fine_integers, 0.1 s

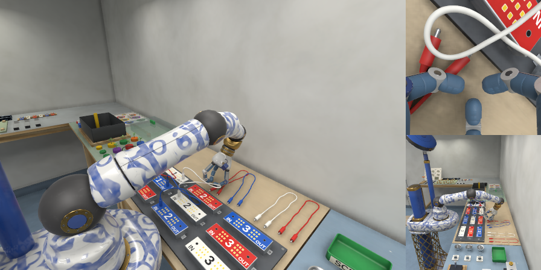R 550 126 20, -46 13 -88, -21 95 25, 22, tips 0 -19 133, 16 9 133, -16 9 133. Base. Camera 42 -385 538, 62 69 -37, 75 -66 1
54967,12623,1953,3601,-26473,-2669,2162,0,-1896,13273,1627,948,13288,-1613,937,13276,0,0,0

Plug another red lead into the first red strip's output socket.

56084,12259,4445,4083,-28111,-1976,4476,0,-3186,13427,2807,1616,13488,-2842,1604,13476,5,-1,1
